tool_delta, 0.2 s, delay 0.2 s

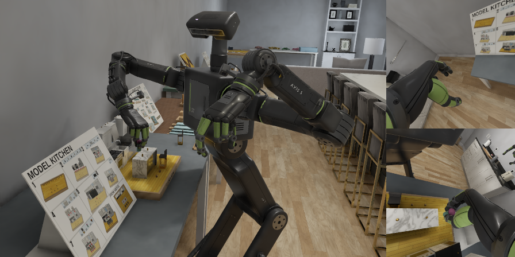R -188 456 1339, -1 100 -2, 77 -1 -64, 7, tips 16 34 124, 24 56 126, 6 57 126, -10 43 56, -22 42 51. L 67 286 840, 0 100 0, 81 0 59, 71, tips 15 -3 125, 24 -90 125, 6 -90 126, -10 -40 66, -22 -39 60. Base. Camera 598, 1 28 96, 100 -4 0

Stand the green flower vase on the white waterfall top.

R497502500500500500493t500509497i499495498m500495498r500500500l500500500 L497497502500500500501t500500500i500500500m500499500r500500499l501500500 B468454500
